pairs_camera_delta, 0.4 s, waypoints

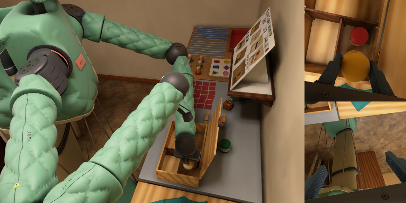R -6 94 861, -33 66 68, -16 67 -73, 110. L 172 275 1178, 18 49 85, 95 14 -28, 49. Base. Camera 1129, -10 -75 -65

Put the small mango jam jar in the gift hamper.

R: position x=+0 y=-1 z=+0 | L: position x=-2 y=+5 z=-6 rotation rx=-0.3 ry=-0.2 rz=-0.4 grip=-3 | base forward=+0 left=+0 turn_left=+0.0
